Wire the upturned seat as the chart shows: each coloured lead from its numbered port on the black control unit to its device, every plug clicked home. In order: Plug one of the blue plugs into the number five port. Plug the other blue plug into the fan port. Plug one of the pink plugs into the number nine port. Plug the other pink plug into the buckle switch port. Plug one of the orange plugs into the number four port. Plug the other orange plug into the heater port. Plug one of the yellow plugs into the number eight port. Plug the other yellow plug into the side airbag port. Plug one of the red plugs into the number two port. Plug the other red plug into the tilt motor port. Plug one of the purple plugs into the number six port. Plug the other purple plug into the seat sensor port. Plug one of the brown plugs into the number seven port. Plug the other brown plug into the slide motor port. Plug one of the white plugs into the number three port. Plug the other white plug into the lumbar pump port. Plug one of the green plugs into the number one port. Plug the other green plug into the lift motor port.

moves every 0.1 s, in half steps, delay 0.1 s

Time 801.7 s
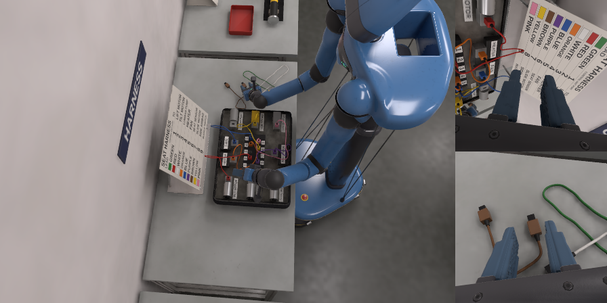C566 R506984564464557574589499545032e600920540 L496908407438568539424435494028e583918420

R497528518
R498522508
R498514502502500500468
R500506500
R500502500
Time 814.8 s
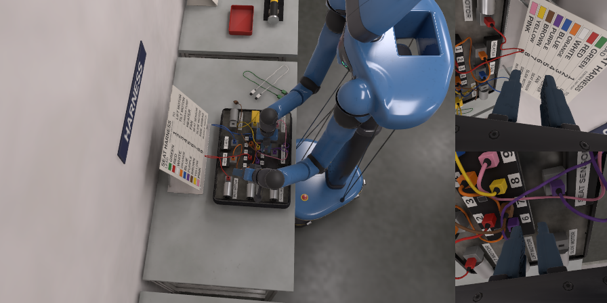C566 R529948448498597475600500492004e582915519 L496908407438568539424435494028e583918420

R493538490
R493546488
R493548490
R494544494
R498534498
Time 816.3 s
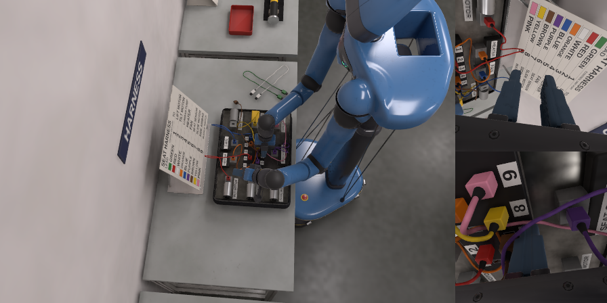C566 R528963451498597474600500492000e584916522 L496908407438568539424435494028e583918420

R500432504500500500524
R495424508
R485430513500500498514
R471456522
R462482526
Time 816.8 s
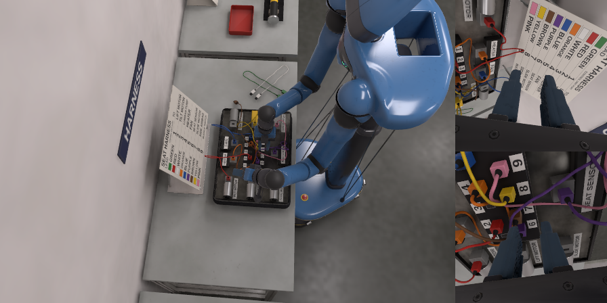C566 R525945453498596474600500492026e580915520 L496908407438568539424435494028e583918420

R473496518
R490500507
hold
hold
R502520492502500502503
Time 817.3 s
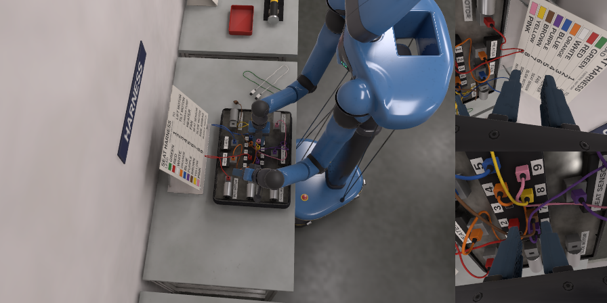C566 R521944456498597474600499492026e579915520 L496908407439568539424435494028e583918420

R501540484
R499546480502500500500
R499546480504500500500
R499542486
R499538490
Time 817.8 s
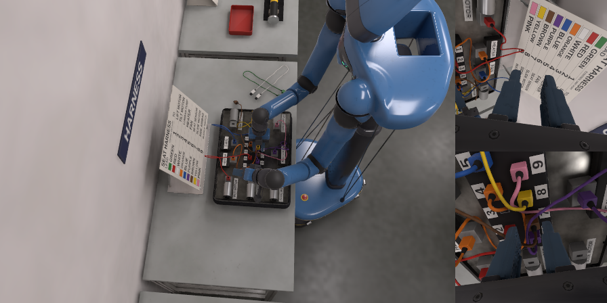C566 R520955452498597477600500492029e579914519 L496908407438568539424435494028e583918420

R502528494
R502518496
R500510498
hold
hold
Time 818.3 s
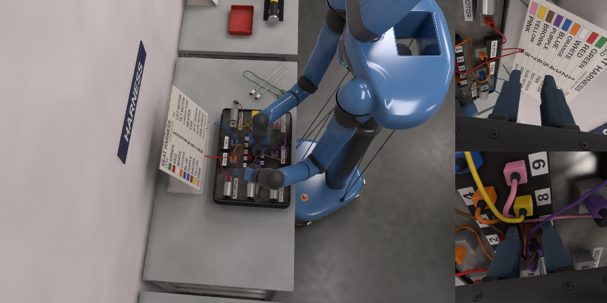C566 R520960451498597477600500492029e579914519 L496908407438568539424435494028e583918420

R500500500500500500471
hold
hold
hold
hold
hold
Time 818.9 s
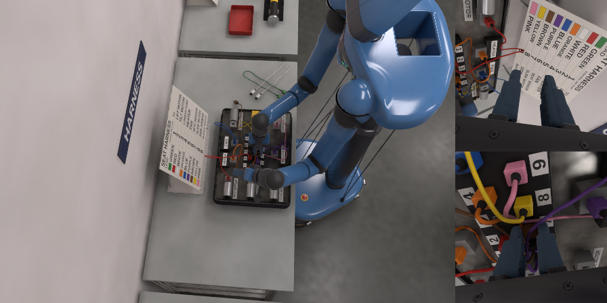C566 R520960451498597477600500492017e579914519 L496908407438568539424435494028e583918420

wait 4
R500504500
R500508500
R500520500
R500530500
R500528500500498500500
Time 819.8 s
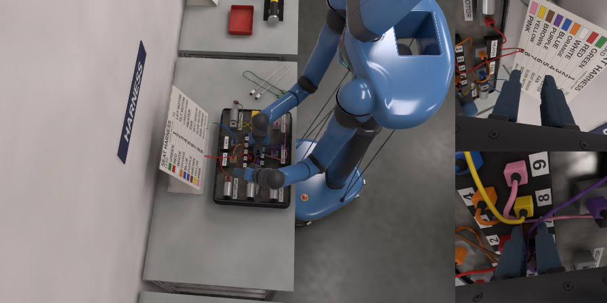C566 R520961451497597476600501492017e579914519 L497907407438568539424435494028e583917420

R500524500
hold
hold
R500512500
R500504498502500500510
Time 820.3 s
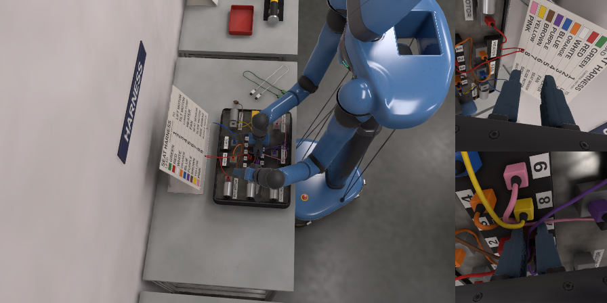C566 R520962451497597475600501492017e579915519 L497907407438568539424435494028e583918420

R500502498502500500507
R500502498502500500500
hold
hold
hold
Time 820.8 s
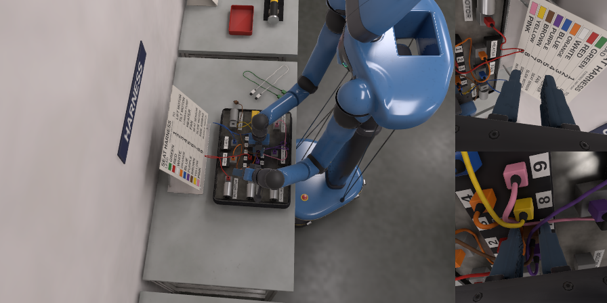C566 R520962451498597476600501492024e579915519 L496908407438568539424435494028e582918420

R500494502
R500466506496500502500
R501434514492500506500
R499408524493500508500
R498396536496498508530
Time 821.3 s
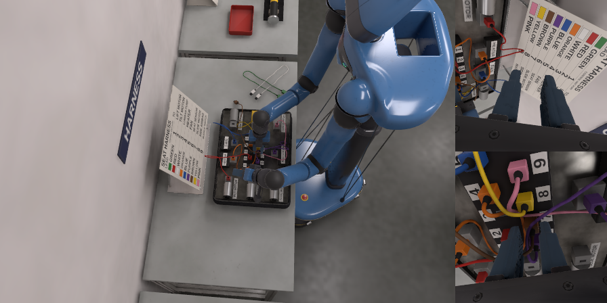C566 R520952453494596473600504492024e581915521 L496908406439568539424435494028e582918420

R486416565503494512500
R472448594509490515500
R463482610515488517500
R459508619521486517500
R459518623525484516500
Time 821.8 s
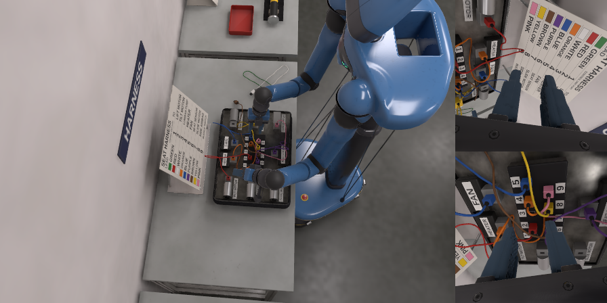C566 R514936475483596478598517501051e583917528 L496908406438568539424435494028e583918420

R458520625527484514500
R457520623529484512500
R457518623531482508500
R459516623534482504500
R457514623534484498500
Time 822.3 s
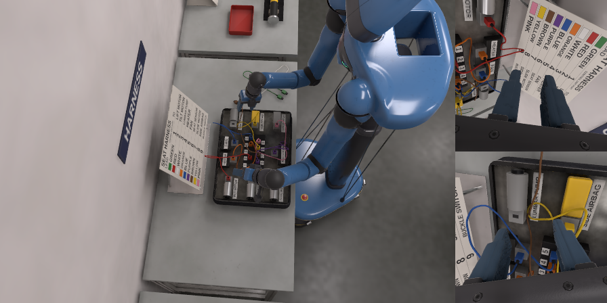C566 R503941509475597499594524523054e585918534 L496907407438568539424435494028e583918420

R457512623532486492500
R458508625529488490500
R459504623525488490500
R461506617521488491500
R470522592515492489500
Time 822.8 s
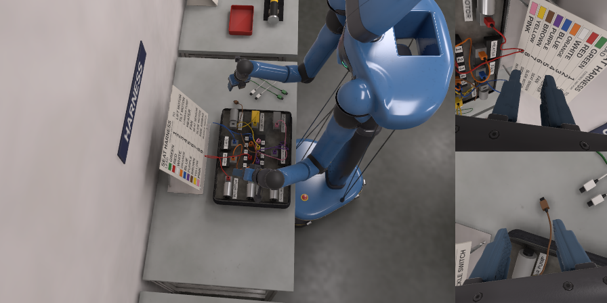C566 R491944542481596521591509540054e576916538 L496908407438568539424435494028e583918420

R480534561509496487500
R490524533505498492500
hold
hold
hold
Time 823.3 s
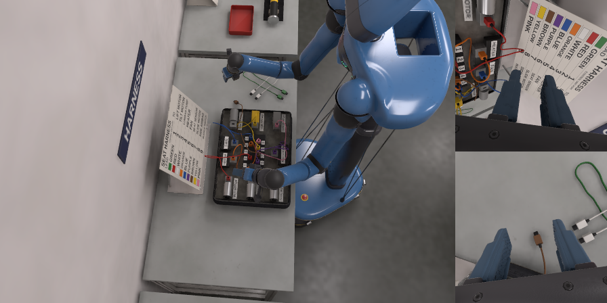C566 R488949553487596526590500543054e572915540 L496908407439568539424435494028e583918420

B498503500
B494511500
B489520500
B485527501
R505494490502500502500 B483529501
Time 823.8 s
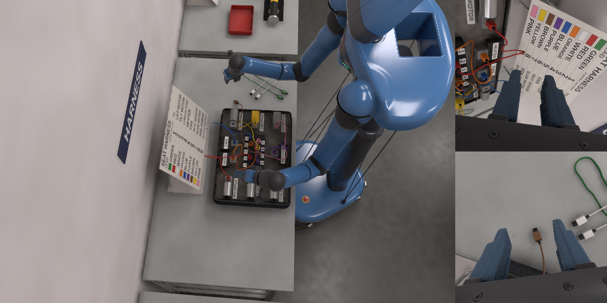C566 R490949548487596526590500543054e576915532 L499908402439569539424435494028e587918412

B484527501
B489519500
hold
hold
hold
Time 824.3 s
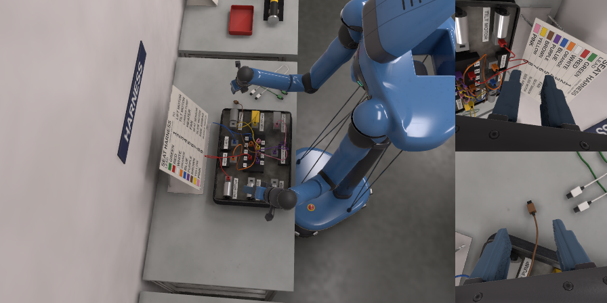C566 R498948535486595527590501543054e581915523 L506908388438568540424435493028e592918404

hold
hold
hold
hold
hold
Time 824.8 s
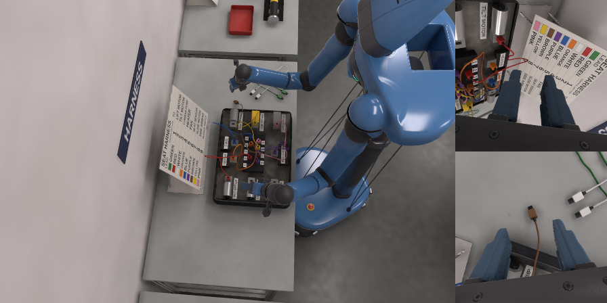C566 R496949537487595527590501543054e581915523 L505908390438568539424435494028e591918404

hold
hold
R498528504502496502482
R502552502506490506500
R504572500509482511500
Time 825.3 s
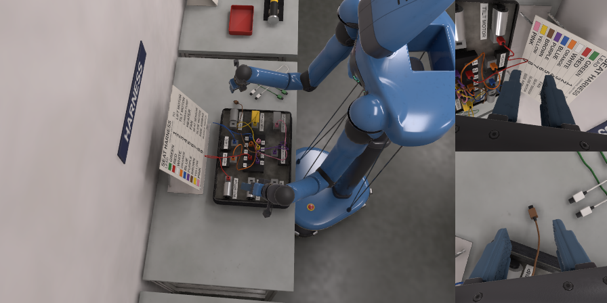C566 R496953538485595528589501545054e584916523 L504908391439569539424435494028e591918404

R502584500509476513500
R502578502507480510500
R500562502504488508500
R498536502
hold
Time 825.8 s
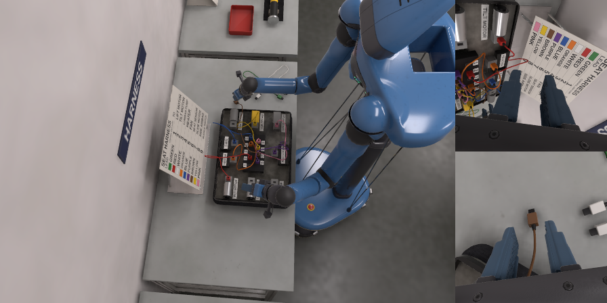C566 R497972538473591530581505558036e592918523 L505907390438568539424435494028e591918404

hold
hold
hold
hold
hold
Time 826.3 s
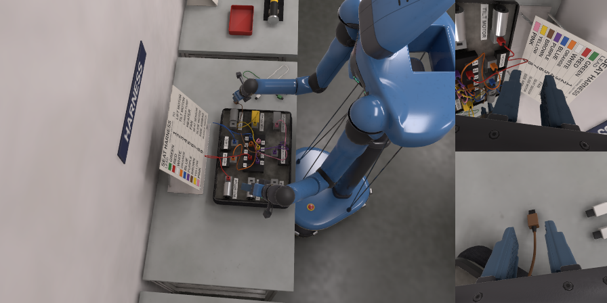C566 R496973538472591530581505558036e592918523 L505908390438568539424435494028e591918404

R500500500
hold
hold
hold
R496522504498498496496
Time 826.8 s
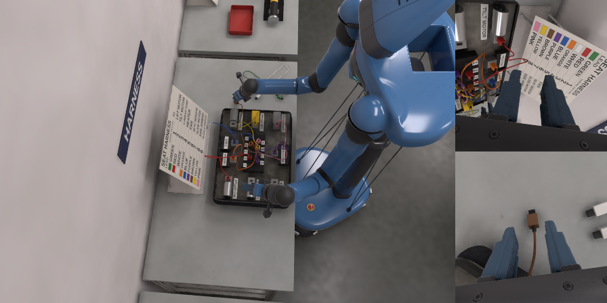C566 R496973538472591530581505558036e592918523 L505908390438568539424435494028e591918404

R492546508498498492500
R490554509498498492500
R489552509498498494500
R490542509498498496500
R496530506
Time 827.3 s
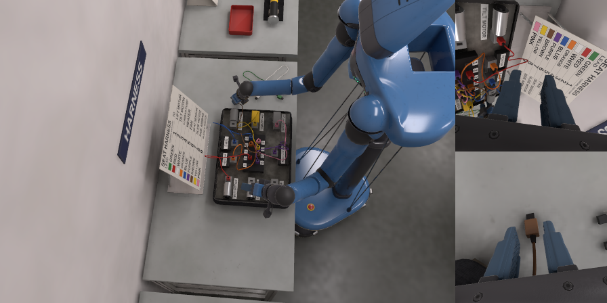C566 R494986540478594528580501560032e586917524 L505908390438568539424435494028e591918404

R498520502
R500512500
R500506500
hold
hold
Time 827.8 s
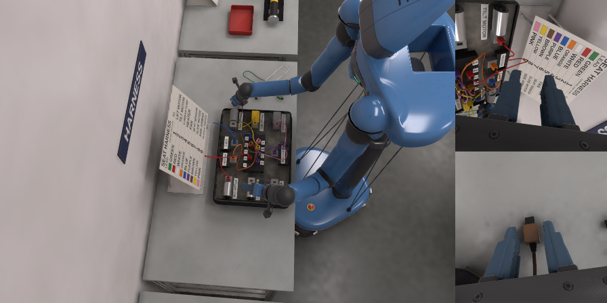C566 R494989541478594527580502560032e584916524 L505908390438568539424435494028e591918404

hold
R500496502500500506500
R500494502503502510468
R500494502
hold
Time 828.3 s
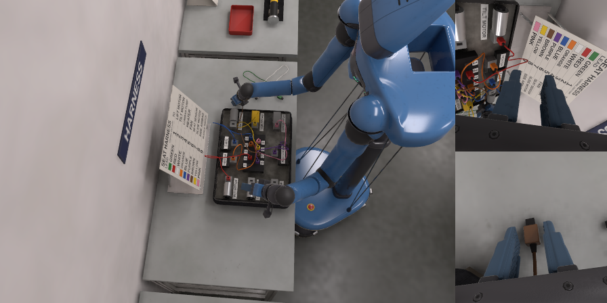C566 R493989541474592529580504559032e587917524 L505908390438568539424435494028e591918404

hold
hold
hold
R502496500
R502470498498500502500
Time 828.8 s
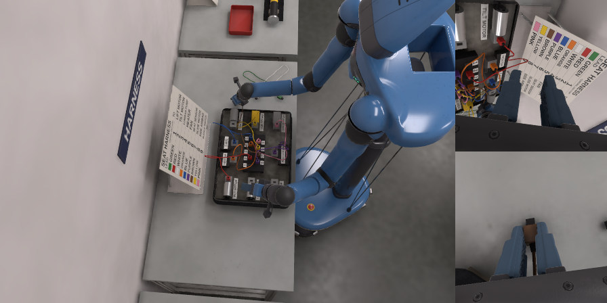C566 R493988541474592529580504559017e587917524 L505908390438568539424435494028e591918404

R502438494496502502500
R507410482492506504500
R514392465486508507500
R519386451481510509500
R521388443477514509500
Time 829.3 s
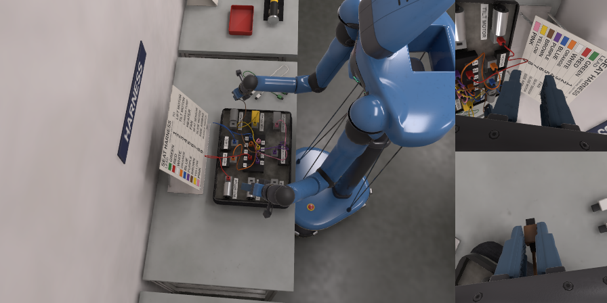C566 R496963534469593521583515554017e593918524 L505908390438568539424435494028e591918404

R524394434474514508500
R526404424472514506500
R533426408470514504500
R540450391468514502500
R545472379466514500500
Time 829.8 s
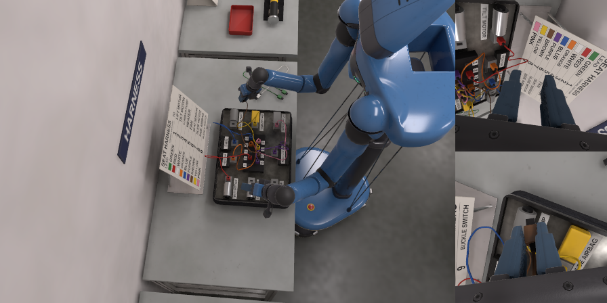C566 R505940511465594501588532535017e597919522 L505908390438568539424435494028e591918404

R547484375466514496500
R547488375466514494500
R546488373463514492500
R546488373465512488500
R546488373465512486500
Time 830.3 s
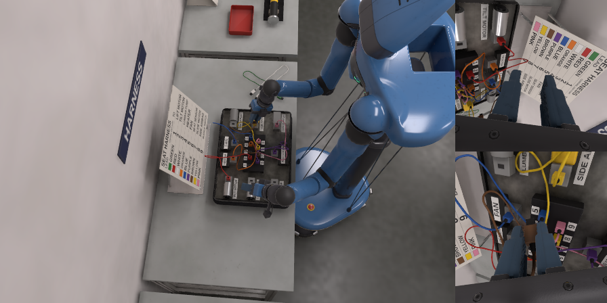C566 R517937476469592476593535512017e600919520 L505908390438568539424435494028e591918404

R546488373467510484500
R546488373469508482500
R546488373473508480500
R547488375475506477500
R549488375477504477500
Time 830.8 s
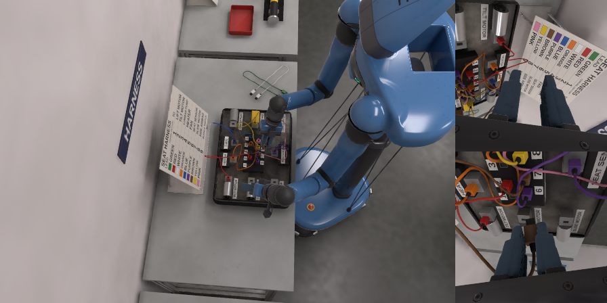C566 R530933442482587454598519497017e597918513 L505908390438568539424435494028e591918404

R547496377479504479500
R540528393483504479500
R531562418485504481500
R517572455489502487500
R505566486
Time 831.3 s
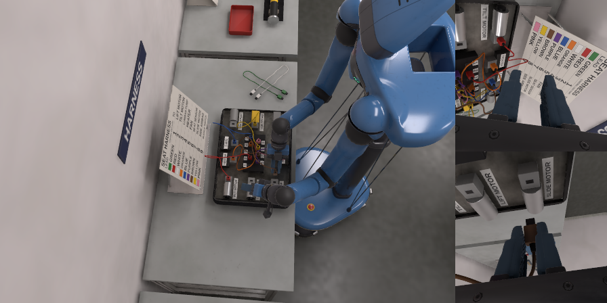C566 R539943417495582442600501492017e595917508 L505908390438568539424435494028e591918404

R500540498498500498500
R500514500
hold
hold
hold
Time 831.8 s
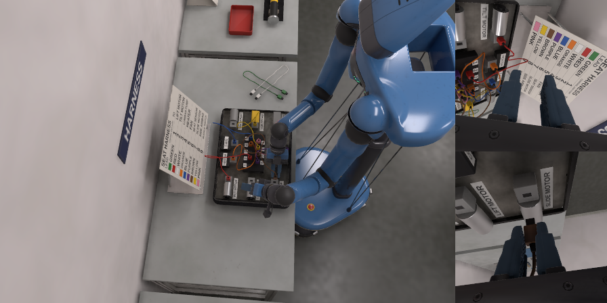C566 R539949417495581442600500492017e596917508 L505908390438568539424435494028e591918404

hold
hold
hold
R502520502
R502540502504500502500
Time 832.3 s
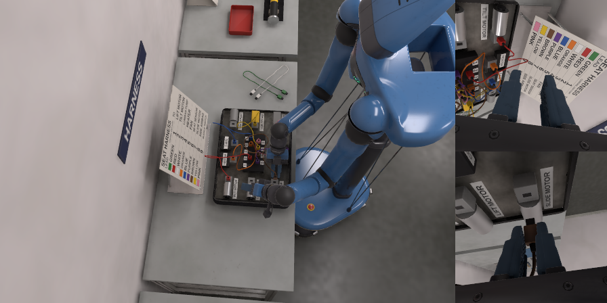C566 R539950417495581442600500492017e596917509 L505908390438568539424435494028e591918404

R500542500
R500536500
R500526500
R500514500
R500510502
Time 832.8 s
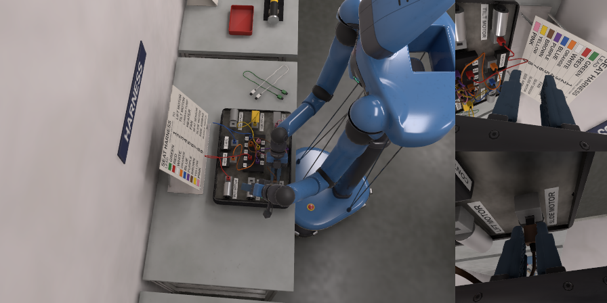C566 R539959417495582443600501492017e596918509 L505908390438568539424435494028e591918404

R502512502
R502512500
R502516500
R502524500
R502530500
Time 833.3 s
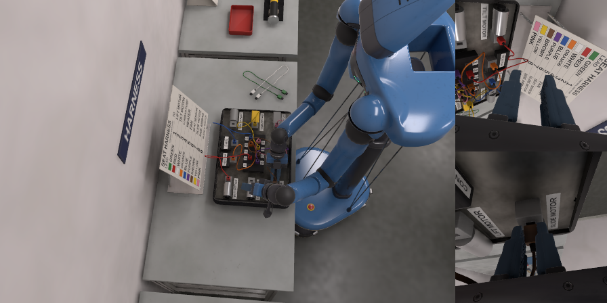C566 R539961417494581442600502492017e597918510 L505907391438568539424435494028e591917404

R502528500
hold
hold
R502510500
R502504500504498498510
R502502500504498498507
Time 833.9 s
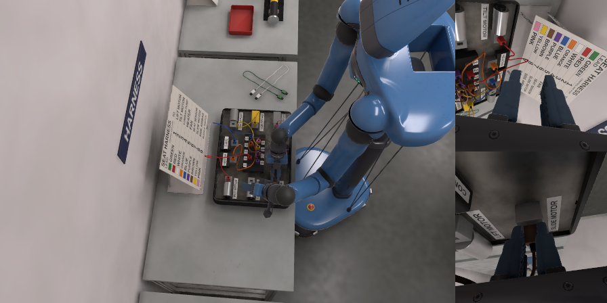C566 R539962417495581442600501492017e597918510 L505908390438568539424435494028e591918404

hold
R502502500502500500500
hold
R500498500
R500494502
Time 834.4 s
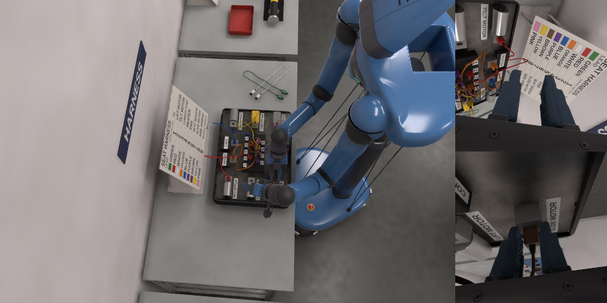C566 R540963417495582443600501493024e597918509 L505907390438568539424435494028e591918404

R501470516
R502440532
R505416548500502500500
R504404560500506496500
R501414578499524484500
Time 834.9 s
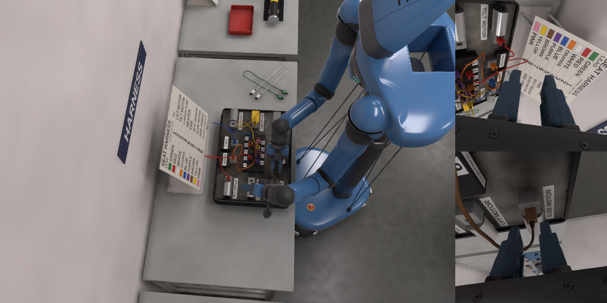C566 R540945427494582443600500490024e599919514 L505908390438568539424435494028e591918404

R498436598500544470500
R493470611500558462500
R489498617497564458512
R487512617495566456500
R487516613495568454500
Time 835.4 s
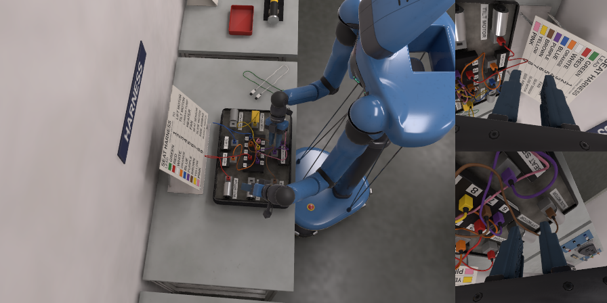C566 R538938457493583444575468443024e608920523 L505908390438568539424435494028e591918404

R488516607493568454500
R490516603491568456500
R488514599489570457500
R488514597487570457500
R490516595485568457500
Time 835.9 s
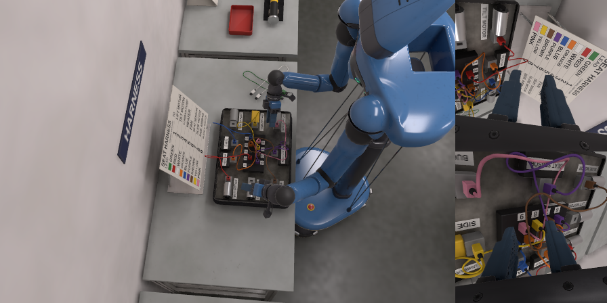C566 R535941485490580441508441419036e616920525 L505908390438568539424435494028e591918404

R490516595484568459500
R488514595482568459500
R488514595480568459500
R490518595478568459500
R490526595476568459500
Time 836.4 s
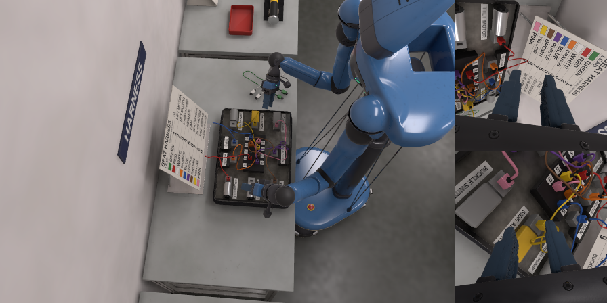C566 R532946511480573435439439450036e617920522 L505908390438568539424435494028e591918404

R488534595474566462500
R488540595470566462500
R488548595468566464500
R488554597466566466500
R488560599464564466500
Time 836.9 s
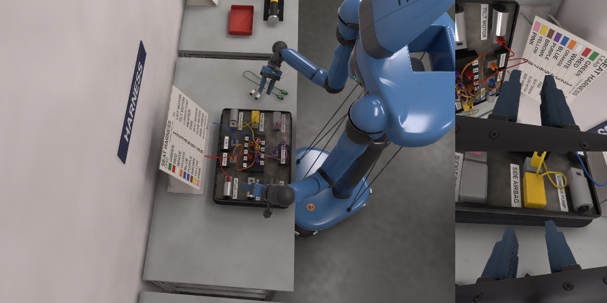C566 R529957537462562431409462515036e611920524 L505908390438568539424435494028e591918404

R486564603464562468500
R486566605464558472500
R488566601467552478500
R493568579475540483500
R495562548483526489500
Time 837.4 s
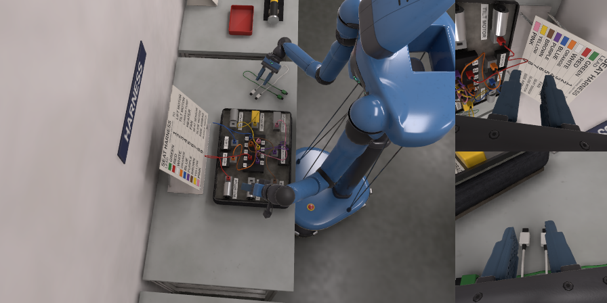C566 R526973561444552436422494563036e603919535 L505908390438568539424435494028e591918404

R497538522492514494500
hold
R500500502502502498500
hold
hold
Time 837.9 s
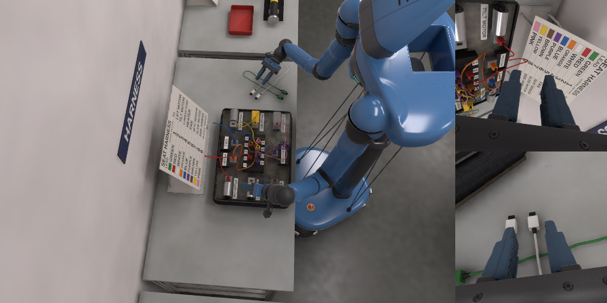C566 R526980566440551438428500570036e600918541 L505908390438568539424435494028e591918404

hold
R500500500
R500500500
R500502500
hold
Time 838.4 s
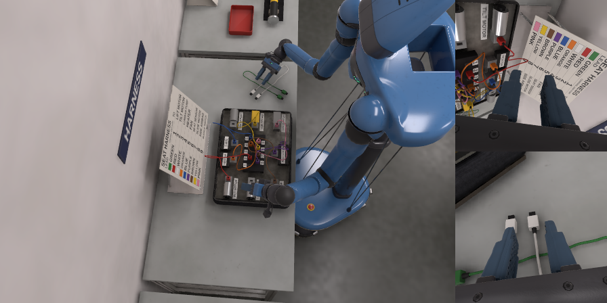C566 R526980566440551438428500570036e600918541 L505908390438568539424435494028e591918404

hold
hold
R475520477500500500496
R453538455
R462538460
R481532479
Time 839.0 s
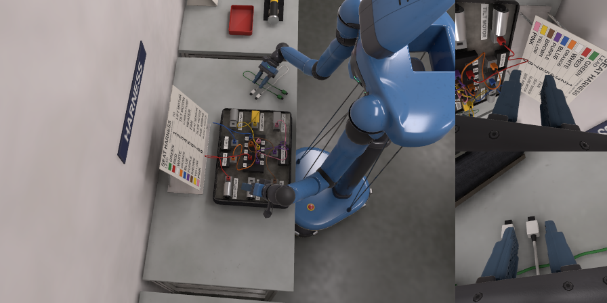C566 R519985560440551438428501569036e597917541 L505907390438568539424435494028e591918404

R494522492
R500514500502500500468
hold
R500502500
hold
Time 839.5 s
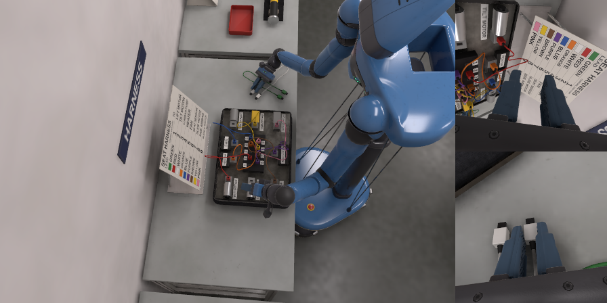C566 R518990558440551438428500569017e595917542 L505907390438568539424435494028e591918404

R500496498500500502500
R500472498507498510500
R498442500515494519500
R494410500528488528500
R490384501538482536500
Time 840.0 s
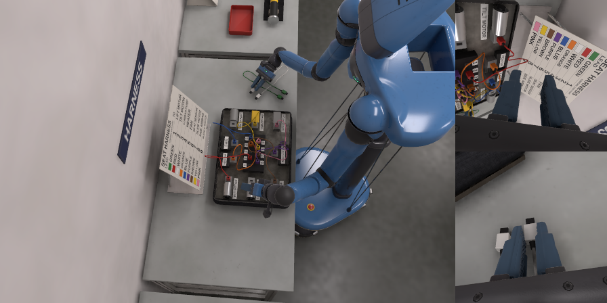C566 R517981559437550441426487566017e601919535 L505908391438568539424435494028e591918404

R484368499547478541500
R476360499553474545500
R470358500559470545500
R466360500561470544500
R464360500561470544500
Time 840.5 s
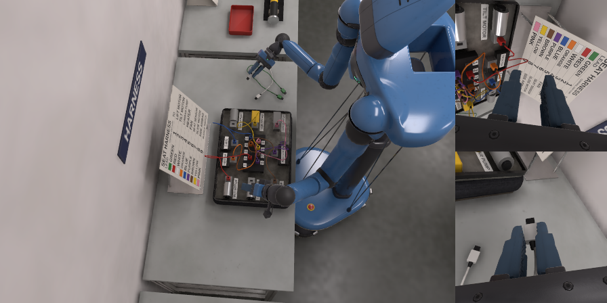C566 R512944559430552451431433528017e606920529 L505908390438568539424435494028e591918404

R464360500563470542500
R466360500565470542500
R466360500565470540500
R464360500565472540500
R464360500565474540500
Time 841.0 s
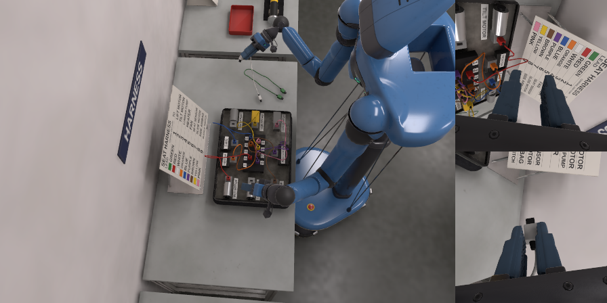C566 R502906559422550462464415462017e596918537 L505908390438568539424435494028e591918404

R468358500563478540500
R472354500562480538500
R476352499562484538500
R478352499558486539500
R482352499554490537500
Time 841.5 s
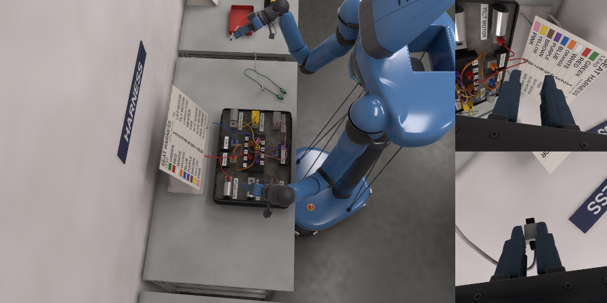C566 R494865559412539473503448415017e576909550 L505908390438568539424435494028e591918404

R486350501550492537500
R488354501542496534500
R490360501532498530500
R492384500520498525500
R494416498511498517500
